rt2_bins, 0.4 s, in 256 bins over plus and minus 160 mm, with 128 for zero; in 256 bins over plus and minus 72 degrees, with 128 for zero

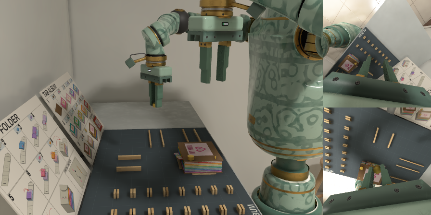R 473 3 1008, 0 0 -100, 53 -85 0, 20. L 368 346 1152, 1 -1 -100, 85 53 0, 34. Base. Camera 521 1000 1266, -6 -96 -26, -100 7 0

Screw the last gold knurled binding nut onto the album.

0 102 135 110 128 128 193 227 128 128 128 128 128 128 176 128 128 128
